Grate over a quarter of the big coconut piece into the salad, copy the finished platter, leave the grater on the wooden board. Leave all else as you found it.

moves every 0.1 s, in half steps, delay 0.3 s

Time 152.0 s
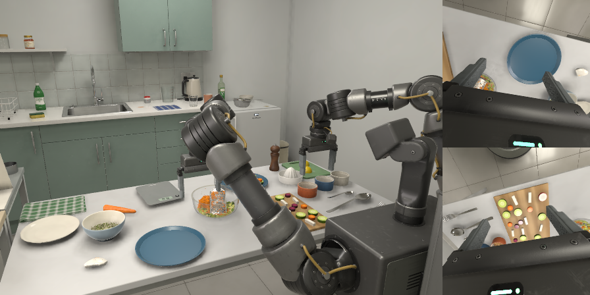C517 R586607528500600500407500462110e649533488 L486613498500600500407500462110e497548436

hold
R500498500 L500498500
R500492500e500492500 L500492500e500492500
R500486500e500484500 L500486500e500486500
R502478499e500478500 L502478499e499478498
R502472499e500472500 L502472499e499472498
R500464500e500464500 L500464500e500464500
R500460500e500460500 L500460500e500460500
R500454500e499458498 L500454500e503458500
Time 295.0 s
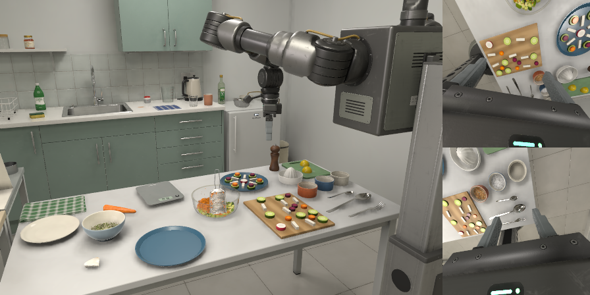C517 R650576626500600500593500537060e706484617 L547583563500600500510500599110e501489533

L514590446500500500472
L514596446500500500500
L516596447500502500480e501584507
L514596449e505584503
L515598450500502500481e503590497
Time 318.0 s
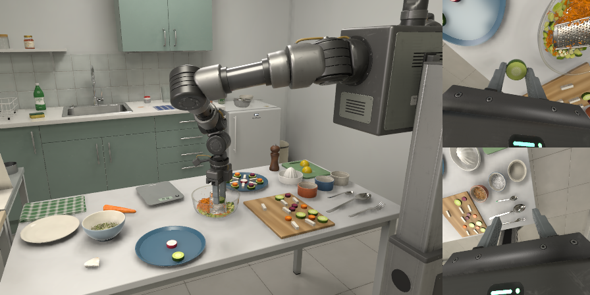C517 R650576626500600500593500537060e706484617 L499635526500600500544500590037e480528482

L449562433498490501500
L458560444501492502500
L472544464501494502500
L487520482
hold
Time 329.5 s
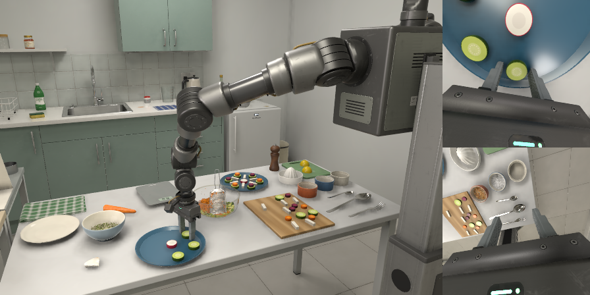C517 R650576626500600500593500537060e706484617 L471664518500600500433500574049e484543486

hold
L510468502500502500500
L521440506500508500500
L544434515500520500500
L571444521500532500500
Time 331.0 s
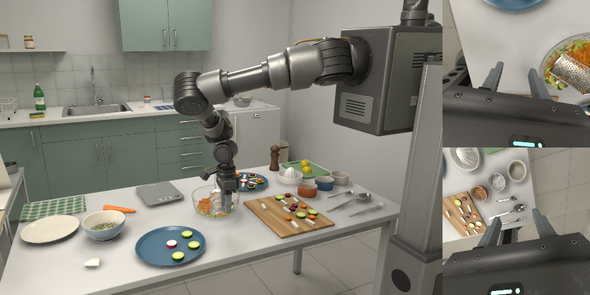C517 R650576626500600500593500537060e706484617 L506643529500600500475500597049e482532491

L576494525499536498500
L577494526500536500500e530514572
L580496524500538500500e535512578
L580498524500538500500
L579500525500538500500
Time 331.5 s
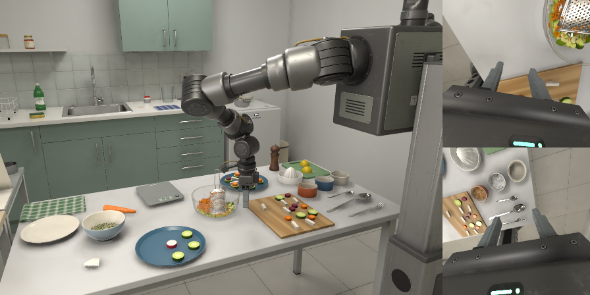C517 R650576626500600500593500537060e706484617 L527640536500600500513500599049e487536505

L579502525500538500500
L578504523500538500500
L573506522500536500500
L571506521500536500500
L572508523500536500500e562512560
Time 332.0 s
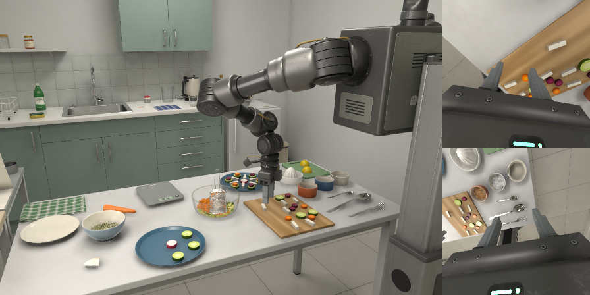C517 R650576626500600500593500537060e706484617 L548640542500600500547500588049e498540525

L582514525500538500500e576516564
L593520529500538500500e587524562
L598526529500536500500e592528556
L596530529500536500500e593526547
L584532525500534500500
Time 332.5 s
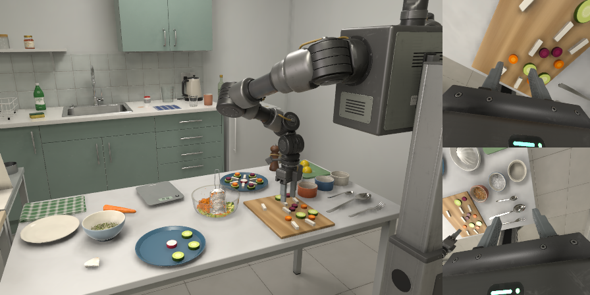C517 R650575626500600500593500537060e706484617 L569643549500600500574500567049e515545542

L569528523502528499500
L539518512502516499500
L511506504500506500500
hold
hold
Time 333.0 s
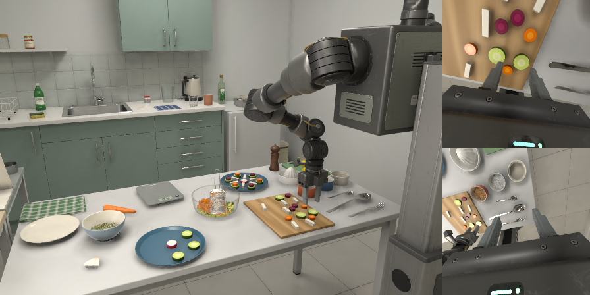C517 R650576626500600500593500537060e706484617 L592650556500600500591500540049e538552553

hold
hold
hold
hold
hold
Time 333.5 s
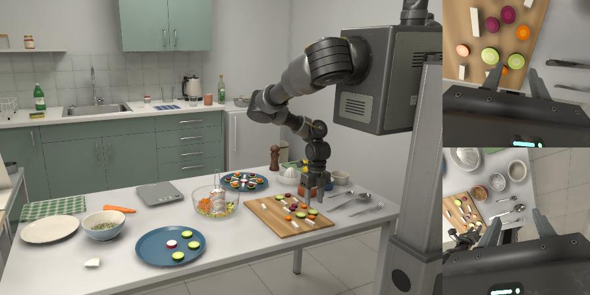C517 R650576626500600500593500537060e706484617 L594651556500600500593500538049e540553554

hold
hold
L499524498
L499546498
L500552497
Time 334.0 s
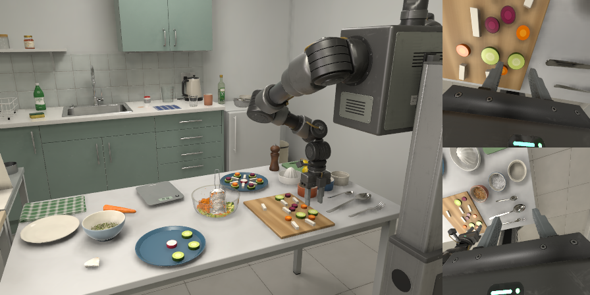C517 R650576626500600500593500537060e706484617 L594651556500600500592500538049e540553554

L500542500
L500524500
hold
hold
L500500500500500500496
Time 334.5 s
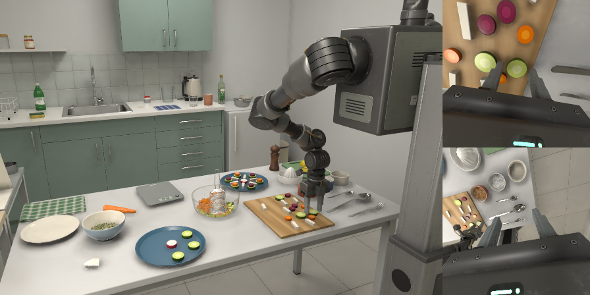C517 R650576626500600500593500537060e706484617 L594660556500600500593500538049e542559551

hold
L500500500500500500496
L500500500500500500496
hold
L502498499500500500496
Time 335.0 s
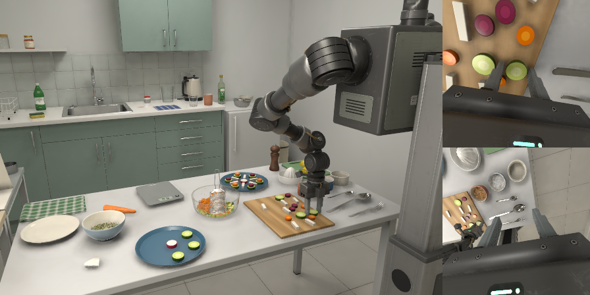C517 R650576626500600500593500537060e706484617 L594662556500600500593500538045e542559550

hold
L500500500502500499496
hold
L499500498500500500496
hold
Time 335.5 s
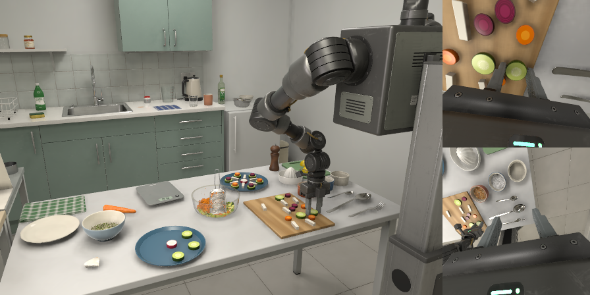C517 R650576626500600500593500537060e706484617 L594662556500600500593500538039e542559551

hold
hold
hold
L490468498
L476440494
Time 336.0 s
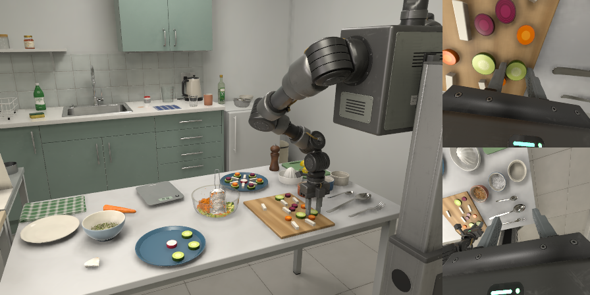C517 R650576626500600500593500537060e706484617 L594662556500600500593500538037e542559550

L447436487
L419448479e419450485
L403458475e410452471
L399464473e407456458
L399472473e409460449
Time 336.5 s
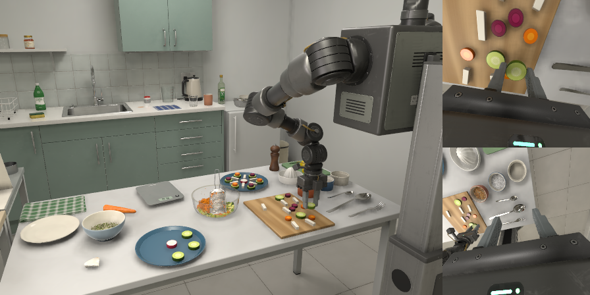C517 R650576626500600500593500537060e706484617 L588652555500600501592500538037e534553551

L399478473
L399484473
L399488473
L396492473
L396494473
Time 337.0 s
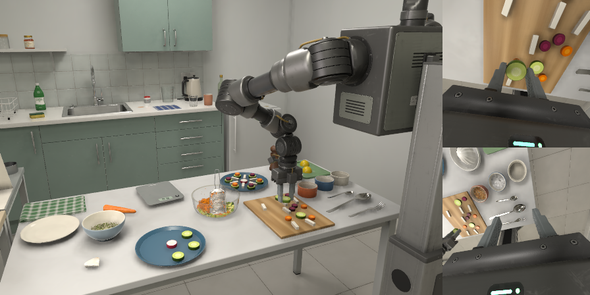C517 R650576626500600500593500537060e706484617 L561643548500600500593500538037e510542539

L396496473e444468419
L396498473e452468422
L396500473e461474423
L396502473
L397502475e474494420
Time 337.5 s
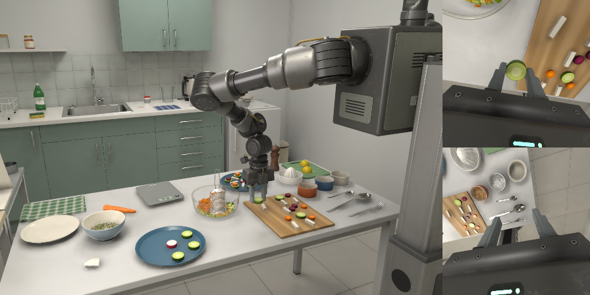C517 R650576626500600500593500537060e706484617 L534641541500600500593500538037e491534517

L396504473
L397508472
L397510475
L397512475
L397516475
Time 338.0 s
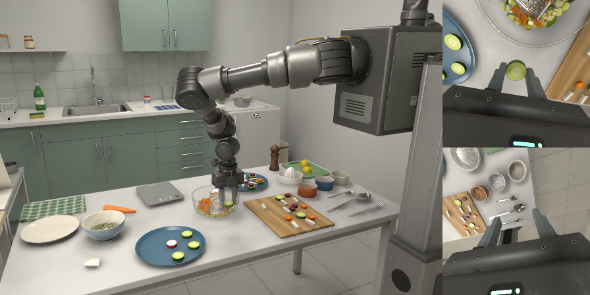C517 R650576626500600500593500537060e706484617 L506642534500600500593500538037e482529496

L399520473
L400524475
L400528475e505516512
L403532475
L415532480
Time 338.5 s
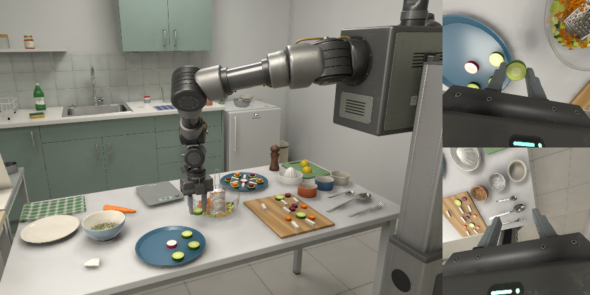C517 R650576626500600500593500537060e706484617 L478646527501600500593500538037e481529487

L430530483
L460518490e511532509
L486506496
hold
hold
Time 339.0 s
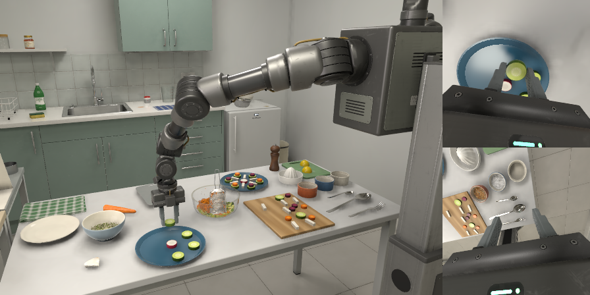C517 R650576626500600500593500537060e706484617 L454654521501600500593499538037e483537492

hold
hold
hold
L500518500
L500536500
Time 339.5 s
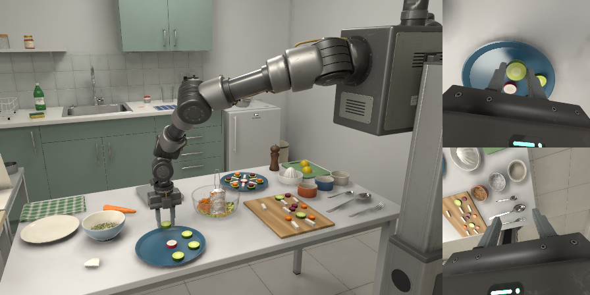C517 R650576626500600500593500537060e706484617 L452655521500600500593500538037e484538492

L500542500
L500536500500500500511
L502520499
L500506500
hold
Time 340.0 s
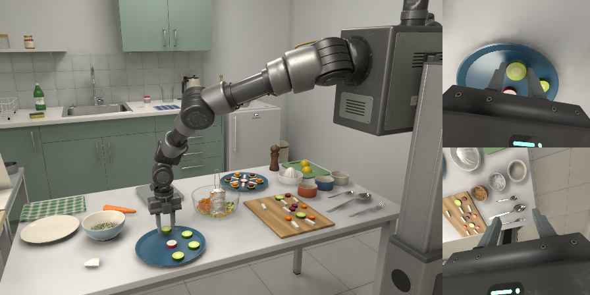C517 R650576626500600500593500537060e706484617 L452661521500600500593500538037e487544495

hold
hold
hold
hold
hold
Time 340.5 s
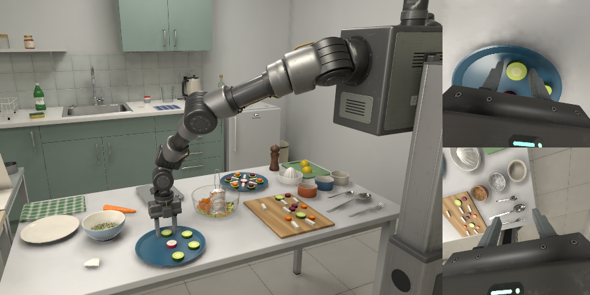C517 R650576626500600500593500537060e706484617 L452664521500600500593500538048e488547496

L510468502
L522438505500498500500
L549432511500496500500
L577442516500494500500
L592450522500494500500
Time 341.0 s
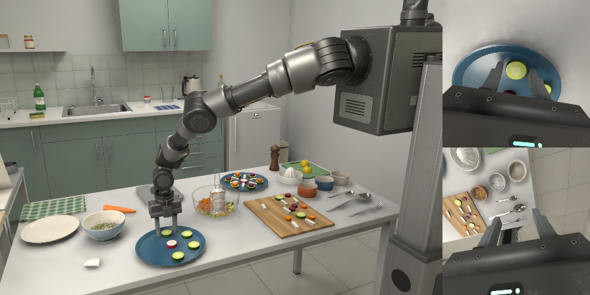C517 R650576626500600500593500537060e706484617 L453661521500600500593500538048e487544495

L596458523500494500500
L600468525499494498500
L602476524499494498500
L602482524500494497500e501496520
L602486524499492498500
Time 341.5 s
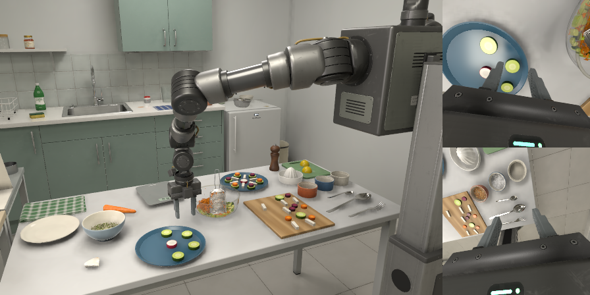C517 R650576626500600500593500537060e706484617 L472646525499600500590501543048e481530485

L604488524500490500500
L604492524500490500500
L602494524499490498500
L603494525500492497503
L602496524500492500500e524522569
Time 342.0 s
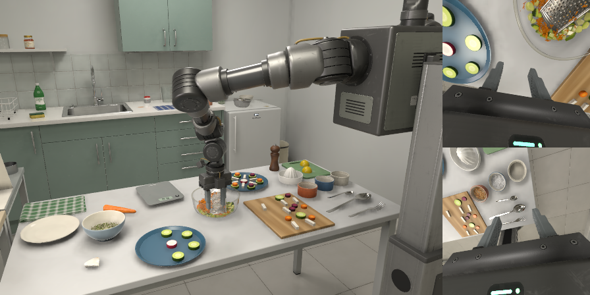C517 R650576626500600500593500537060e706484617 L497641531500600500588500548048e481530490

L603500523500492500500e529520578
L604502524500490500500
L604504524499490498500
L604508524499490498500
L602512524500492500500
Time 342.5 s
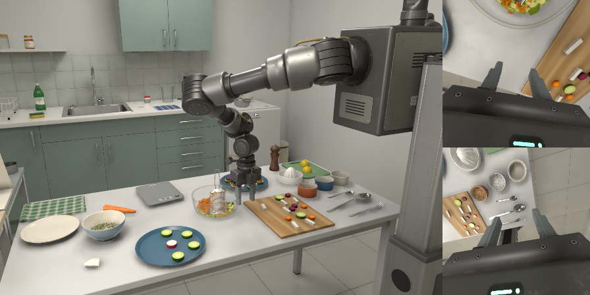C517 R650576626500600500593500537060e706484617 L527640538500600500583500556051e487536507

L600516522500492500500
L602520524500492500500
L600526525500494500500e582538569
L596530523500494500500e583536561
L585532520500494500500
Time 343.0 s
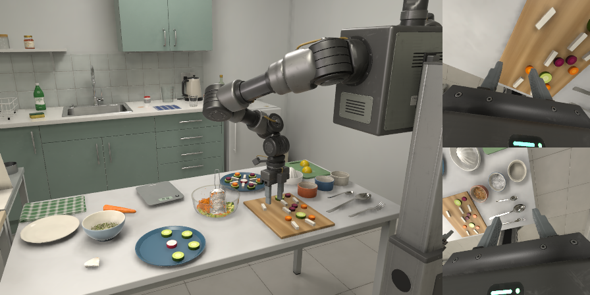C517 R650576626500600500593500537060e706484617 L555643545500600500578500563051e503546528

L570530514500496500500
L539518509
L511504504502498499500
hold
L499500498
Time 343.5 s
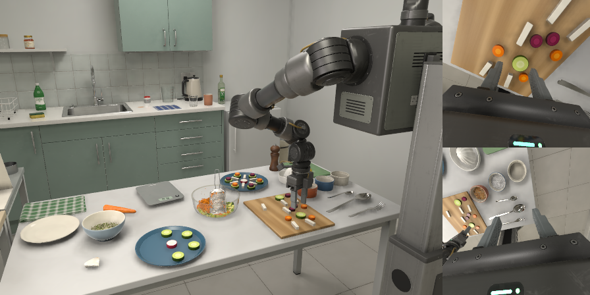C517 R650576626500600500593500537060e706484617 L579651550500600499574500567051e524556542

hold
hold
hold
hold
hold
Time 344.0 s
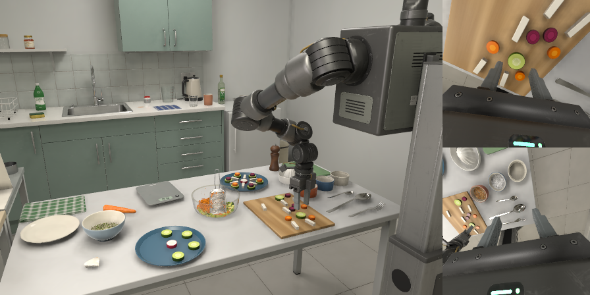C517 R650576626500600500593500537060e706484617 L580651551500600500574500568051e525557543

hold
hold
L500524500
L499546498500500500496
L499552498
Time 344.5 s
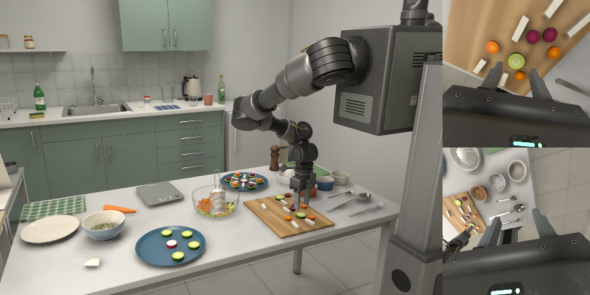C517 R650576626500600500593500537060e706484617 L580651551500600500574500568051e525557543

L500542500
L500524500500500500496
hold
L500500500501500502496
hold
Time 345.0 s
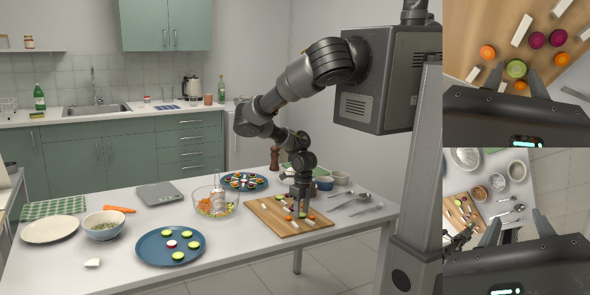C517 R650576626500600500593500537060e706484617 L580661551500600500574500568047e526563540

L500500500500500500496
hold
hold
hold
L500498500500500500496
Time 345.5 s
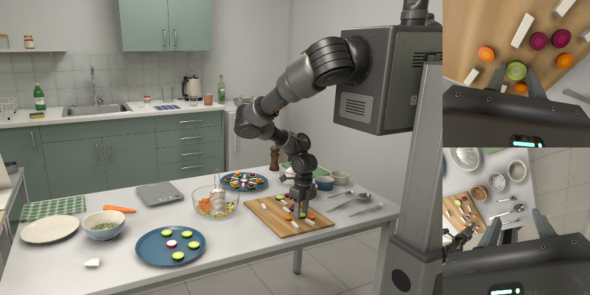C517 R650576626500600500593500537060e706484617 L580662550500600500574500567039e527563539

L499494498
L490470495
L477448491500498500500
L445452481500494500500
L416468472500490500500e422462461
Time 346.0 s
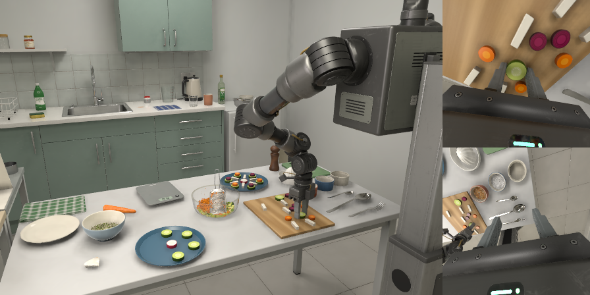C517 R650576626500600500593500537060e706484617 L580662551500600500574500568037e527563539

L402480468499490498500
L398484466499492498500
L401488466500494500500
L401492466500492500500
L402494468500490500500
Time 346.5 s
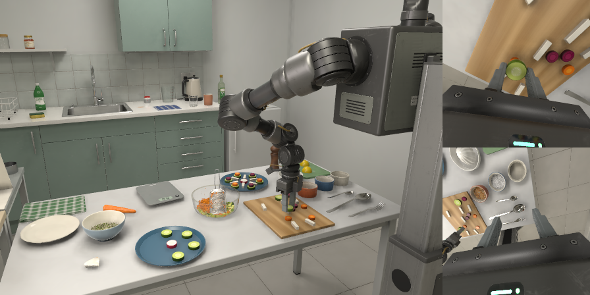C517 R650576626500600500593500537060e706484617 L564651545500600500570500572037e510554532

L399494468500488500500e445464420
L401496466500486500500e454462424
L401498466500486500500
L399498468501488502500
L399498468501488502500
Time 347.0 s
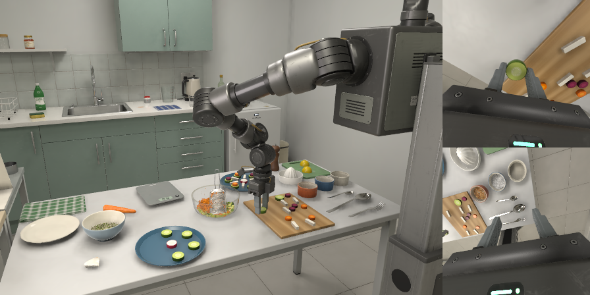C517 R650576626500600500593500537060e706484617 L537649537500600500563500577037e492545511

L401500466500488500500
L399500465500488500500
L399500468500490500500
L399502468500488500500
L399504468500488503500e493482470
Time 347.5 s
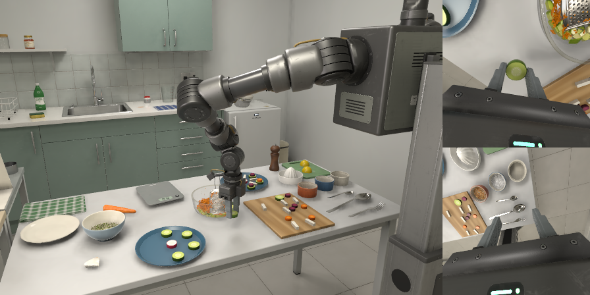C517 R650576626500600500593500537060e706484617 L512649529500600500555500584037e483537490

L399504468500488503500
L402504468500488500500
L401506466500488500500
L401508466500490500500
L402510468500490500500
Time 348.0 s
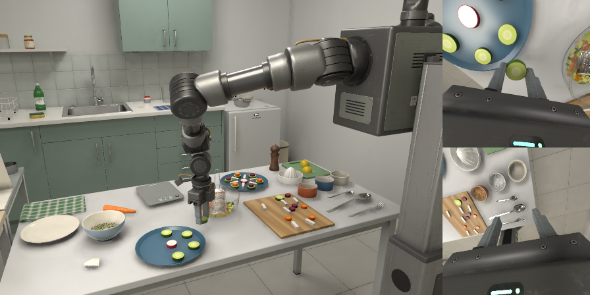C517 R650576626500600500593500537060e706484617 L483650519500600500544500590037e481532479

L400514469500490503500
L402516468500490503500
L413514472500492500500
L428514477500494500500
L460508487500496503500
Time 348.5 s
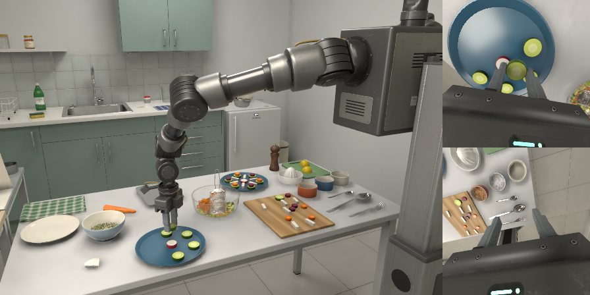C517 R650575626500600500593500537060e706484617 L456652510500600500535500594037e481535479

L485502495
hold
hold
hold
hold
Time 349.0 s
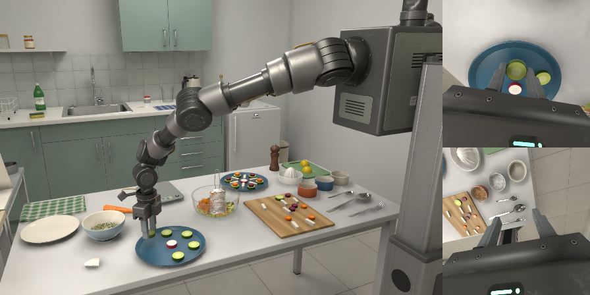C517 R650576626500600500593500537060e706484617 L440655505500600500531500595037e484542485

hold
L502518499
L502536499
L500542500
L498536501500500500512
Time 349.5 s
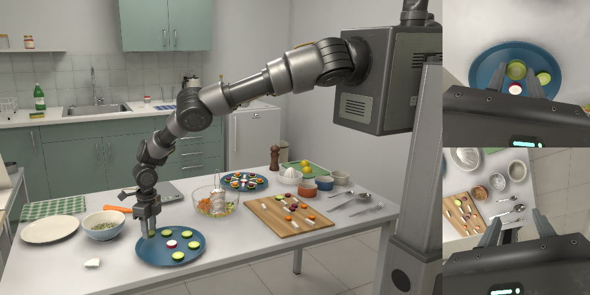C517 R650576626500600500593500537060e706484617 L440655505500600500531500595037e484542485

L500520500
L500506500
hold
hold
hold
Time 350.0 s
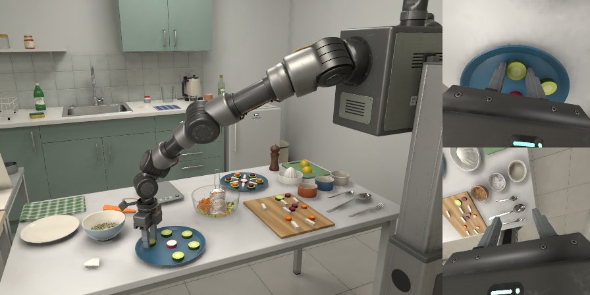C517 R650576626500600500593500537060e706484617 L441664505500600500531500595041e490553491

hold
hold
hold
hold
hold
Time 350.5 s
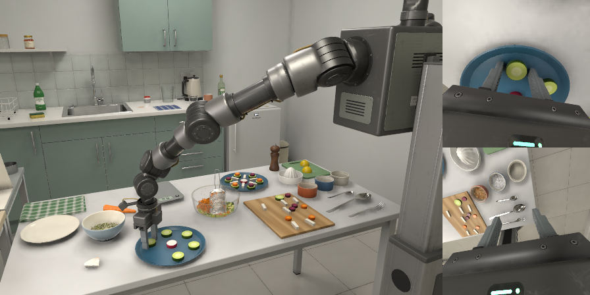C517 R650576626500600500593500537060e706484617 L441664505500600500531500595049e490553491

L505466509500502500500
L509434523500506500500
L519424550500512500500
L532432575500518500500e478434511
L538438585500520500500e485444526
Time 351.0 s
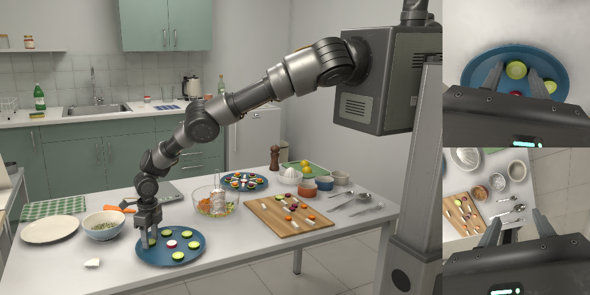C517 R650576626500600500593500537060e706484617 L441661506500600500531500595049e488550490

L541442588499520498500
L551450588499518498500
L560458583500518500500
L566466578500520500500
L572472575500522500500
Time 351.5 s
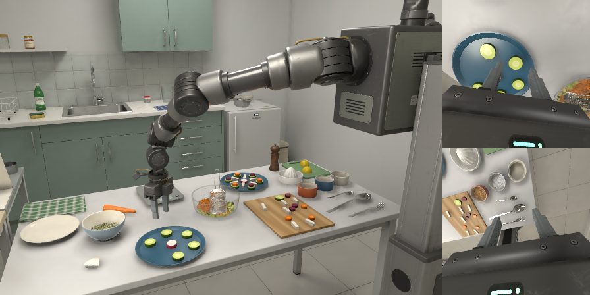C517 R650576626500600500593500537060e706484617 L449643525500600500545500589049e482532491

L579478575500528500500
L582482572500534497500
L585486569499536498500
L588488570500534500500e518490558
L591492567500534500500e523488564
